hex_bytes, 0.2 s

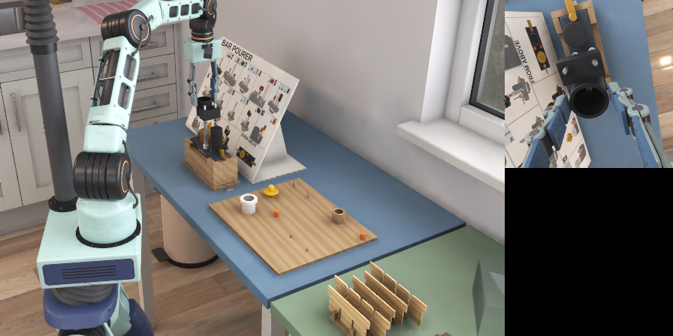R -142 764 1860, -1 100 1, -86 0 -50, 53. Base. Camera 1001, 0 48 88, 100 -1 0

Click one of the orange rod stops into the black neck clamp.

8008008008008008008B1800800800
